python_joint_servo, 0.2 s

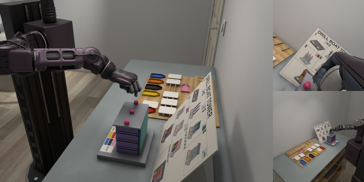R joints 106 49 -105 106 56 -41 60, 590 -104 1008, 28 19 -94, 90 30 33, 0, tips 20 39 68, 15 41 105, 5 37 63, -9 33 56, -19 33 51. Torso joints 600. Base. Camera 996 -731 1419, -47 74 -47, 84 54 1
arm.servo_j([1.848, 0.852, -1.836, 1.855, 0.986, -0.707, 1.048])
arm.gripper.move(0.000)
arm.move_thumb(0.020, 0.039, 0.068)
arm.move_index(0.015, 0.041, 0.105)
arm.move_middle(0.005, 0.037, 0.063)
arm.move_ring(-0.009, 0.033, 0.056)
arm.move_little(-0.019, 0.033, 0.051)
torso.move(0.600)
base.move(0.000, 0.000, 0.000)

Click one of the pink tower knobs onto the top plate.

arm.servo_j([1.822, 0.856, -1.834, 1.863, 0.949, -0.702, 1.068])
arm.move_thumb(0.018, 0.037, 0.068)
arm.move_index(0.015, 0.039, 0.104)
arm.move_ring(-0.009, 0.034, 0.055)
arm.move_little(-0.018, 0.033, 0.050)
